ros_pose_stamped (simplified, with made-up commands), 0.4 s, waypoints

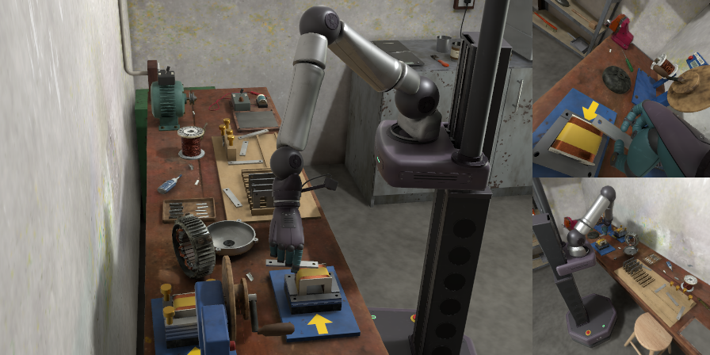R 376 421 127, 1 -6 -100, -8 99 -6, 7, tips 18 31 107, 18 61 108, 6 45 62, -10 42 56, -22 42 51. Base. Camera 387 1650 994, 4 -89 -46, -100 -5 2
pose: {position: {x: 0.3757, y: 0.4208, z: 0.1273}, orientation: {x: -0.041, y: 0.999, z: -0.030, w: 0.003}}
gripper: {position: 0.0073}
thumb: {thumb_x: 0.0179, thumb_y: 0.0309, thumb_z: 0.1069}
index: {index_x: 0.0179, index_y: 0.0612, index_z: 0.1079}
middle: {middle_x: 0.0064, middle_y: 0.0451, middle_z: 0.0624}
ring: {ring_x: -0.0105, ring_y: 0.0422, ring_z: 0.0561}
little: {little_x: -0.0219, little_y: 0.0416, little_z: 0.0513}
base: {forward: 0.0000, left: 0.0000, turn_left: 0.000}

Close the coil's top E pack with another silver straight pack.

pose: {position: {x: 0.3773, y: 0.4517, z: 0.0902}, orientation: {x: -0.082, y: 0.996, z: -0.031, w: 0.004}}
gripper: {position: 0.0000}
thumb: {thumb_x: 0.0174, thumb_y: 0.0419, thumb_z: 0.1004}
index: {index_x: 0.0201, index_y: 0.0503, index_z: 0.1019}
middle: {middle_x: 0.0064, middle_y: 0.0443, middle_z: 0.0630}
ring: {ring_x: -0.0107, ring_y: 0.0424, ring_z: 0.0557}
little: {little_x: -0.0212, little_y: 0.0407, little_z: 0.0521}
base: {forward: 0.0001, left: -0.0004, turn_left: -0.001}
